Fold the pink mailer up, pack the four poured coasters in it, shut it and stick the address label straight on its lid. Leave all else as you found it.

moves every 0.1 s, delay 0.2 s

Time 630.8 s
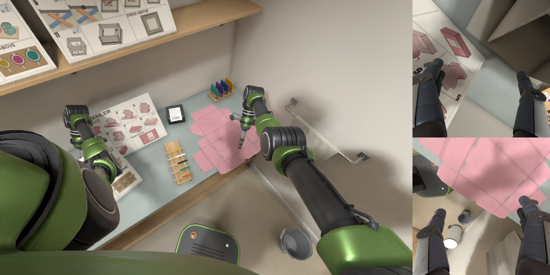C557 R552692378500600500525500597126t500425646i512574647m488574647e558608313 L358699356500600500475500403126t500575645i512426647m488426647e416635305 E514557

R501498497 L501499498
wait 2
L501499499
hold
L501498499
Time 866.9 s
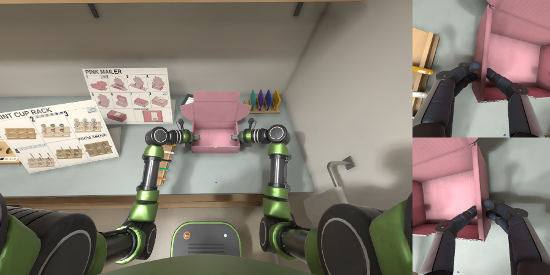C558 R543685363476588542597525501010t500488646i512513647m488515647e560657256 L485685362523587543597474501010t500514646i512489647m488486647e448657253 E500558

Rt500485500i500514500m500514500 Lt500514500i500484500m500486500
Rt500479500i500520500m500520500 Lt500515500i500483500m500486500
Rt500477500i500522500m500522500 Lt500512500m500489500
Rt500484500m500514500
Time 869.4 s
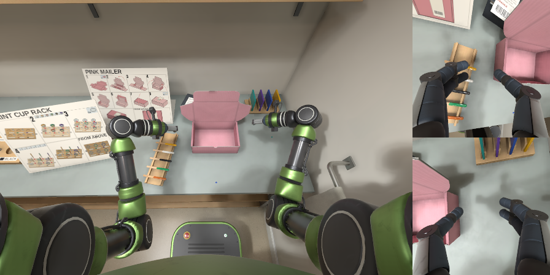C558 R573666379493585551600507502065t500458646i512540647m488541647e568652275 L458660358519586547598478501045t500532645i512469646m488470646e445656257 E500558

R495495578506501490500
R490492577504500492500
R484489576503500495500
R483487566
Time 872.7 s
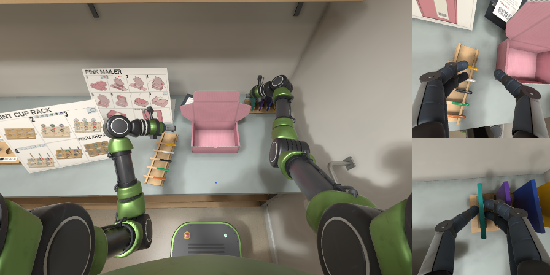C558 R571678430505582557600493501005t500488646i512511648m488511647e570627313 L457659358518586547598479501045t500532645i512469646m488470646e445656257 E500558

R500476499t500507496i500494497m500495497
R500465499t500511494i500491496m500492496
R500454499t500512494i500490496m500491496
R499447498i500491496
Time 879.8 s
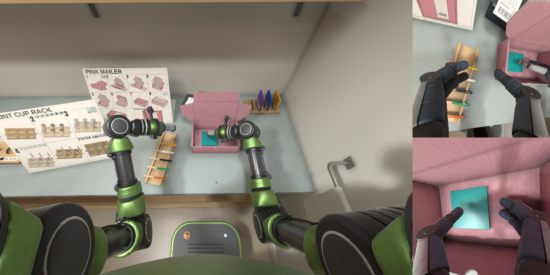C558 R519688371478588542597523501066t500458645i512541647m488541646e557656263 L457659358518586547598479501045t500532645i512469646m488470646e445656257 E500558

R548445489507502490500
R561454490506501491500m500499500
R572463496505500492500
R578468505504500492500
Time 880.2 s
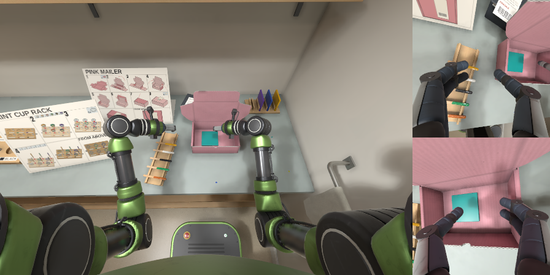C558 R530672369487586549599514501066t500458645i512541647m488542647e558656261 L457659358518586547598479501045t500532645i512469646m488470646e445656257 E500558

R579470517503500492500
R578472527503500492500
R576474536503500492500
R572478543503500492500
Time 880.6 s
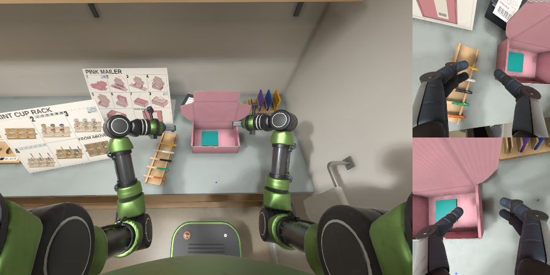C558 R554662372494584553600506501065t500458645i512541647m488541646e563654268 L457659358518586547598479501045t500532645i512469646m488470646e445656257 E500558

R562486553502501493500
R549496563502501494500
R532504572502501495500
R518510578502500496500
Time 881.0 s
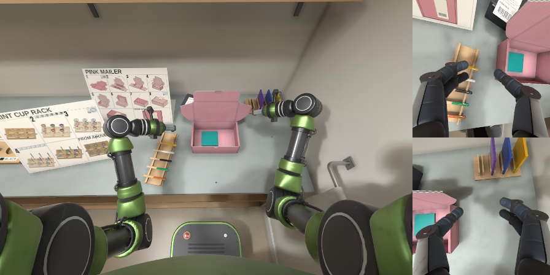C558 R575656386500583556600499502065t500458645i512541647m488541646e571648284 L457659358518586547598479501045t500532645i512469646m488470646e445656257 E500558

R507513581502500496500
R501513578
R499509557
R497505533
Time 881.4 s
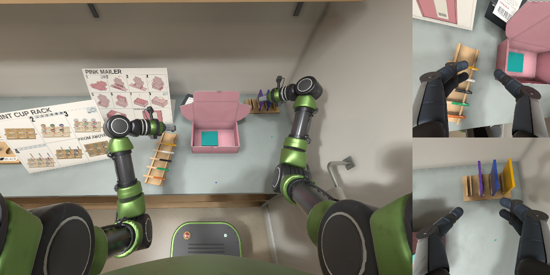C558 R582659410504582557600495501065t500458645i512541647m488541646e574637302 L457659358518586547598479501045t500532645i512469646m488470646e445656257 E500558

hold
R498500503501500499500
hold
hold
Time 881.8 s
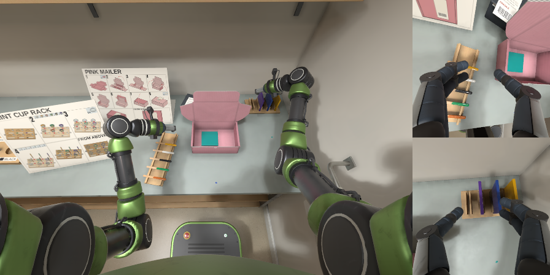C558 R581661421505582557600494501065t500458645i512541647m488541646e575632307 L457659358518586547598479501045t500532645i512469646m488470646e445656257 E500558

R500505502t500504500i500496500m500496500
R500511505t500505500i500495500m500495500
R500518509t500505500m500495500
R500523512t500505500i500495500m500495500
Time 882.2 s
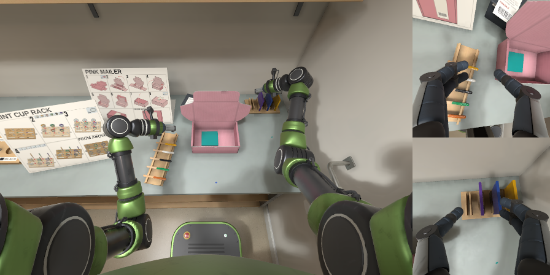C558 R581662422505582557600493501063t500460645i512539647m488539646e575631308 L457659358518586547598479501045t500532645i512469646m488470646e445656257 E500558

R501526513t500505500i500495500m500495500
R501527514t500505500i500495500m500495500
R501525513t500505500i500495500m500495500
R501521511t500505500i500494500m500495500
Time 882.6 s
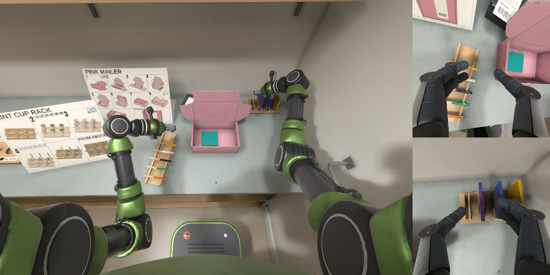C558 R582669426505582557600493501051t500466645i512534647m488534647e575628311 L457659358518586547598479501045t500532645i512469646m488470646e445656257 E500558

R500515508t500505500i500494499m500495500
R500511504t500505500i500494499m500495500
Rt500505500i500494500m500495500
Rt500505500m500496500
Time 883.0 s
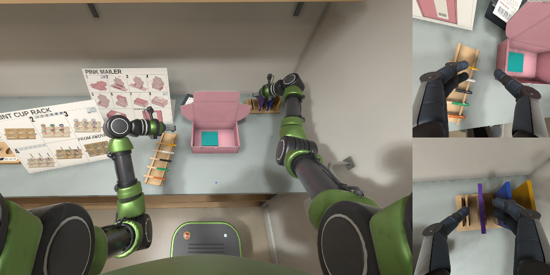C558 R582676430505582557600493501039t500471645i512528647m488527646e576625314 L457659358518586547598479501045t500532645i512469646m488470646e445656257 E500558

Rt500505500i500496500m500496500
R500499499t500505500i500495500m500496500
Rt500505500i500495500m500496500
Rt500505500i500495500m500496500
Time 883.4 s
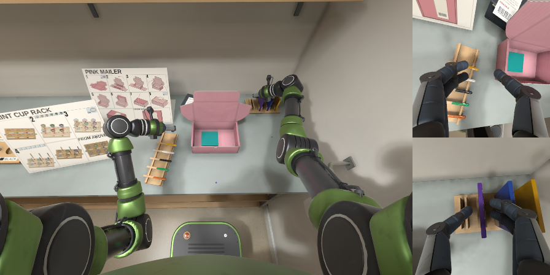C558 R582677430505582557600493501028t500477645i512522647m488522646e576625314 L457659358518586547598479501045t500532645i512469646m488470646e445656257 E500558

Rt500505500i500495500m500496500
Rt500505500i500495500m500496500
Rt500505500i500495500m500496500
R500498499t500505500i500495500m500496500
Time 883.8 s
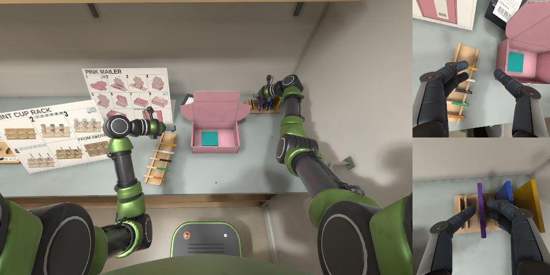C558 R582677430505582557600493501017t500483645i512517647m488518646e576624314 L457659358518586547598479501045t500532645i512469646m488470646e445656257 E500558

R500494499t500505500i500495500m500496500
R499487499t500505500i500495500m500496500
R499476499t500502500i500494500m500496500
R499466499t500499500i500499499m500496500
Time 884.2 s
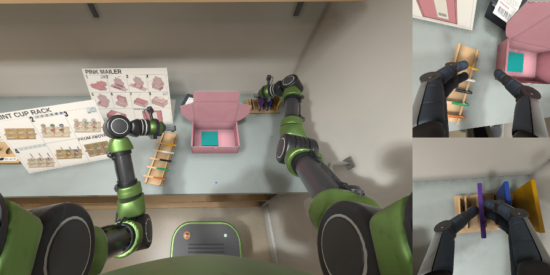C558 R582677430505582557600493501007t500488646i512512647m488513646e576624314 L457659358518586547598479501045t500532645i512469646m488470646e445656257 E500558

R499454499m500495500
R500447499m500495500
R500445498t500506498i500495499m500499499
R500449498t500511496i500491498m500497498
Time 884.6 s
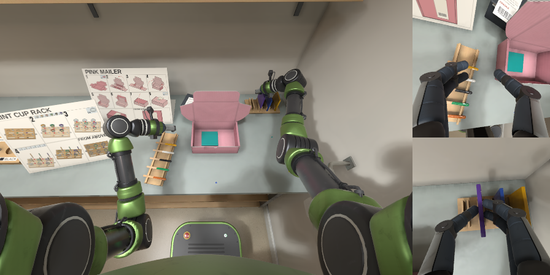C558 R582666430505582557600493501006t500487646i512511647m488510647e576624314 L457659358518586547598479501045t500532645i512469646m488470646e445656257 E500558

R500464498t500514494i500489496m500495496
R500479499i500490496m500493496
Rt500511495m500492496
hold
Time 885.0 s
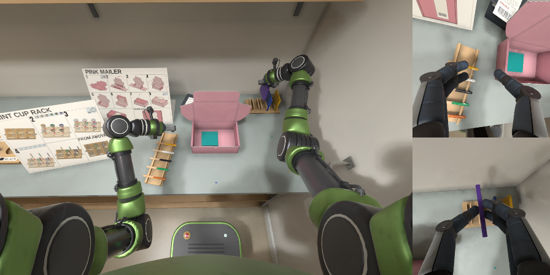C558 R582652430505582557600493501003t500490645i512509647m488510646e576623316 L457659358518586547598479501045t500532645i512469646m488470646e445656257 E500558

hold
hold
R486498475
R474499452
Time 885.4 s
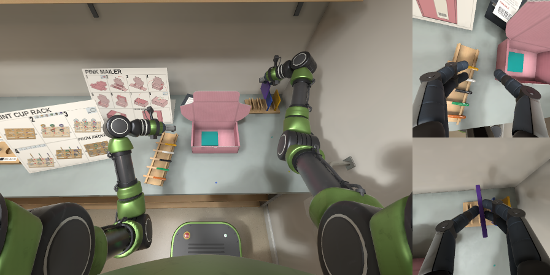C558 R582651430505582557600493501003t500490645i512509647m488510646e576622316 L457659358518586547598479501045t500532645i512469646m488470646e445656257 E500558

R464500431500500501500
R464499422
R469499416500500503500
R475499414500500504500
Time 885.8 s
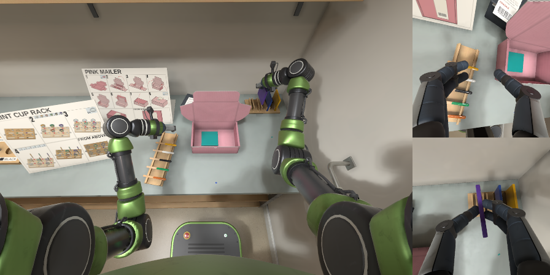C558 R574651414505582558600493501003t500490645i512509647m488510646e571636303 L457659357518586547598479501045t500532645i512469646m488470646e445656257 E500558

R483500412500500505500
R486500413499500506500
R475502420499500508500
R460503432499500509500
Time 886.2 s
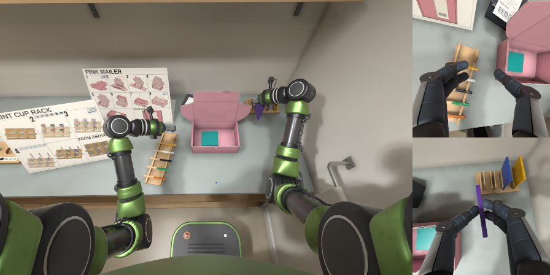C558 R567651387501581558600498501003t500490645i512509647m488510646e567649283 L457659358518586547598479501045t500532645i512469646m488470646e445656257 E500558

R441505453499500509500
R428506473499500508500
R420508488500500508500
R417508496500500508500
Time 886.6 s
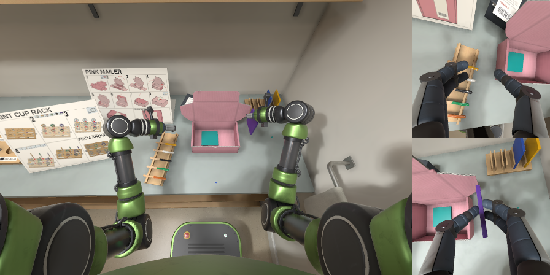C558 R552653371494582557600507501003t500490645i512509647m488510646e562655267 L457659358518586547598479501045t500532645i512469646m488470646e445656258 E500558

R416508499500500508500
R416507500500500507500
R416508500500500507500
R420511500501500508500
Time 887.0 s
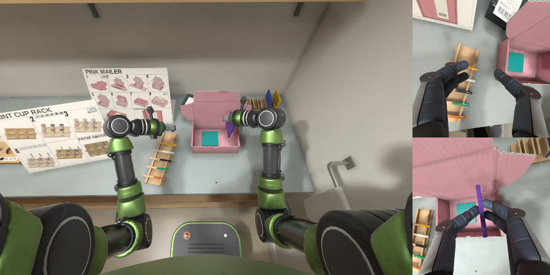C558 R526655370488581557599514500003t500490645i512509647m488510646e557655264 L457659358518586547598479501045t500532645i512469646m488470646e445656257 E500558

R445524501501499512500
R475539502501499516500
R500553503500500520500
R512556503500500520500
